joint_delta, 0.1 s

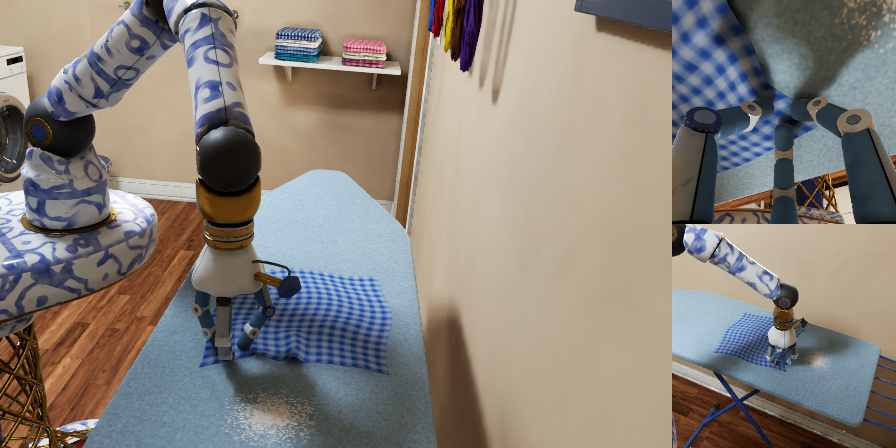R joints 56 43 -44 96 35 56 78, 84 -493 893, 0 -1 -100, -98 20 0, 16, tips 0 -19 145, 13 7 145, -13 7 145. Torso joints 512. Camera -279 -1064 1358, 63 67 -39, 75 -66 7

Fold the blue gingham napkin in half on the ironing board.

R500501500500500500500496t500502499i494497498m506497498
